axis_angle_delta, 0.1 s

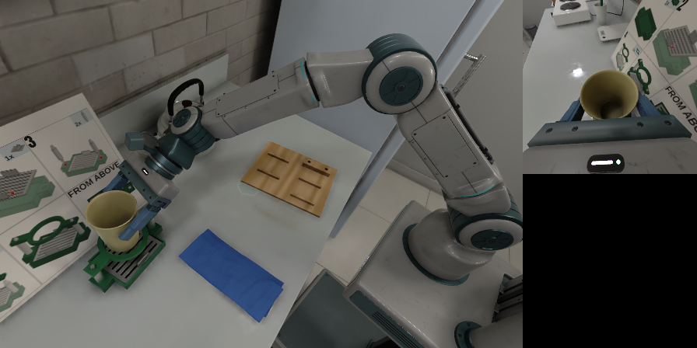R 576 516 157, 3 82 -57, 100 -3 2, 81. Camera 228 601 646, 37 -58 -73, -73 -67 16

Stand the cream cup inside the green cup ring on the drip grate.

position: 0.0 -0.1 -2.9; gripper: 7.8
